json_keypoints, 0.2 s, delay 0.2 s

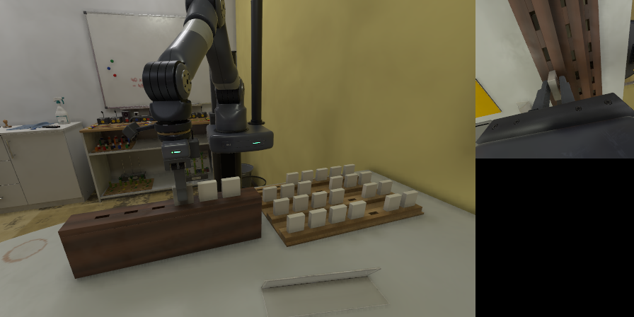R 590 -196 146, -1 0 -100, -100 -9 1, 21. Base. Camera 1018 -149 359, -93 17 -32, 19 98 -3
{"arm": {"points": [591.0, -196.1, 265.5, 610.8, -193.8, 145.4, 569.7, -197.3, 145.6]}, "base": [0.0, 0.0, 0.000]}

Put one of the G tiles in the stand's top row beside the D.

{"arm": {"points": [590.3, -191.1, 299.0, 610.1, -189.0, 178.9, 569.0, -192.5, 179.1]}}
